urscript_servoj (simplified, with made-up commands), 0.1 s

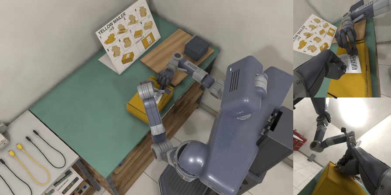R joints 46 34 -44 64 119 -106 -89, 429 -134 890, -13 85 -51, -8 51 86, 0, tips 15 41 124, 24 50 126, 6 53 124, -10 43 56, -22 42 51. L joints -24 37 -6 94 20 -96 -19, 466 -73 892, 0 0 -100, -55 84 0, 0, tips 14 -40 123, 21 -48 125, 4 -49 124, -12 -51 122, -27 -53 109. Torso joints 520. Base. Camera 47 529 2039, 31 -43 -85, -81 -59 0
right: servoj([0.8025, 0.5991, -0.7713, 1.1100, 2.0818, -1.8554, -1.5530])
right: rq_move(255)
right: set_thumb([0.015, 0.041, 0.124])
right: set_index([0.024, 0.050, 0.126])
right: set_middle([0.006, 0.053, 0.124])
right: set_ring([-0.010, 0.043, 0.056])
right: set_little([-0.022, 0.042, 0.051])
left: servoj([-0.4164, 0.6508, -0.1047, 1.6349, 0.3409, -1.6772, -0.3286])
left: rq_move(255)
left: set_thumb([0.014, -0.040, 0.123])
left: set_index([0.021, -0.048, 0.125])
left: set_middle([0.004, -0.049, 0.124])
left: set_ring([-0.012, -0.051, 0.122])
left: set_little([-0.027, -0.053, 0.109])
set_torso([0.520])
set_base([0.000, 0.000, 0.0000])

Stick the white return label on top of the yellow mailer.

right: servoj([0.8030, 0.5990, -0.7717, 1.1103, 2.0810, -1.8554, -1.5525])
right: set_thumb([0.018, 0.052, 0.120])
right: set_index([0.023, 0.045, 0.124])
right: set_middle([0.006, 0.048, 0.122])
right: set_ring([-0.011, 0.044, 0.055])
left: servoj([-0.4191, 0.6262, -0.1087, 1.6285, 0.3359, -1.6450, -0.3332])
left: set_thumb([0.015, -0.043, 0.122])
left: set_index([0.022, -0.050, 0.125])
left: set_little([-0.028, -0.054, 0.109])
set_base([0.000, 0.000, 0.0002])
